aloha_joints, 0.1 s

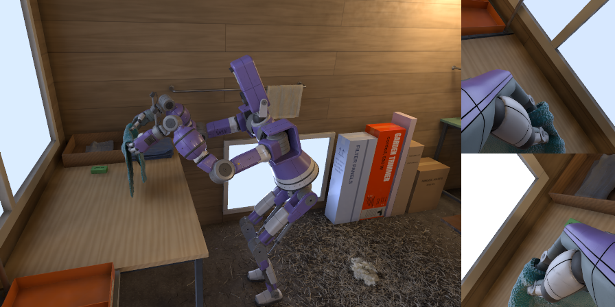R joints 100 12 -23 81 24 -87 109, 737 -90 317, 58 71 -41, 59 -71 -40, 0, tips 15 39 125, 21 50 126, 5 48 126, -13 47 122. L joints 103 21 -32 82 34 -83 115, 736 112 316, 58 -71 -40, -58 -71 40, 0, tips 13 -38 125, 20 -51 125, 3 -51 127, -13 -47 122. Torso joints 369. Base. Camera 643 1438 837, -24 -88 -40, -97 25 2
[1.793, 0.366, -0.556, 1.430, 0.586, -1.442, 2.011, 0.00, 0.013, -0.038, 0.125, 0.020, -0.051, 0.125, 0.003, -0.051, 0.127, -0.013, -0.047, 0.122, 1.749, 0.210, -0.403, 1.410, 0.418, -1.513, 1.911, 0.00, 0.015, 0.039, 0.125, 0.021, 0.050, 0.126, 0.005, 0.048, 0.126, -0.013, 0.047, 0.122, 0.369, 0.000, 0.000, 0.000]

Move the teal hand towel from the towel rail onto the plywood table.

[1.841, 0.327, -0.566, 1.268, 0.602, -1.425, 1.966, 0.00, 0.019, -0.075, 0.107, 0.019, -0.032, 0.116, 0.005, -0.037, 0.119, -0.013, -0.047, 0.122, 1.816, 0.194, -0.450, 1.235, 0.463, -1.462, 1.897, 0.00, 0.020, 0.075, 0.107, 0.019, 0.028, 0.115, 0.006, 0.037, 0.119, -0.013, 0.047, 0.122, 0.369, 0.000, 0.000, 0.000]
